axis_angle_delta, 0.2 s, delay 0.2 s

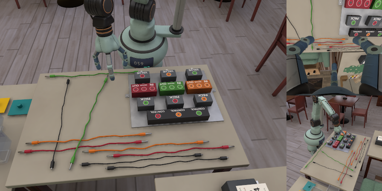R 438 -110 293, 18 10 -98, 35 92 16, 109, tips 0 -65 147, 53 31 147, -53 31 147. Base. Camera 1078 28 884, -65 -1 -76, -3 100 1

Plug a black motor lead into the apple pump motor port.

position: 4.3 -1.4 -2.9; rotation: 0.32 -0.32 -0.89 30.2; gripper: 7.7; thumb: 0.0 1.2 0.0; index: -1.7 -1.0 0.0; middle: 1.7 -1.0 0.0
